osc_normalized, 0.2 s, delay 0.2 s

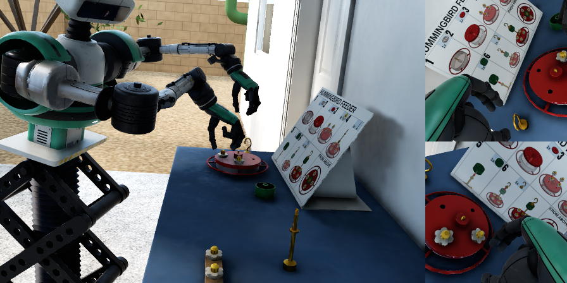R 460 138 102, 2 1 -100, 92 39 2, 41, tips 14 19 124, 24 74 126, 6 74 126, -10 41 63, -22 39 57. L 464 384 165, 1 0 -100, -94 35 -1, 34, tips 15 -22 125, 23 -71 126, 6 -72 126, -10 -40 66, -21 -39 60. Base. Camera 729 -1071 463, -24 93 -27, 96 26 7

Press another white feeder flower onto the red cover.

[0.075, -0.348, 0.009, 0.008, -0.007, -0.039, 0.14, 0.000, 0.000, 0.000, 0.000, 0.000, 0.000, 0.000, 0.000, 0.000, 0.000, 0.000, 0.007, 0.000, 0.000, 0.000, 0.000, 0.000, 0.000, 0.000, 0.000, 0.000, 0.30, 0.000, 0.000, 0.000, 0.000, 0.000, 0.000, 0.000, 0.000, 0.000, 0.000, 0.000, 0.000, 0.000, 0.000, 0.000, 0.000, 0.000, 0.000]
